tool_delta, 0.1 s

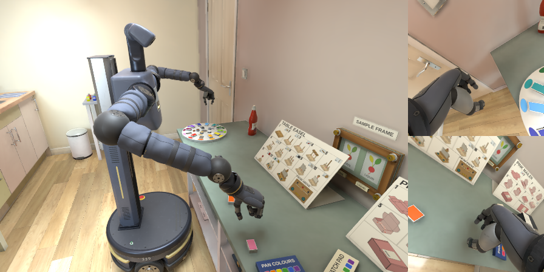R 137 540 567, 0 100 1, 99 0 11, 24, tips 15 19 124, 15 74 125, 6 44 74, -10 40 66, -21 39 60. L 29 457 1634, 0 100 0, -91 0 -43, 19, tips 16 -23 125, 15 -70 126, 7 -43 74, -10 -40 66, -21 -39 60. Base. Camera 604, -1 41 91, 100 2 0

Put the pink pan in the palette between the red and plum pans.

R455494509500500501499t500499500i500499500m500500500r500500500l500500500 L500500500500500500501t500500500i500500500r500500500l500500500
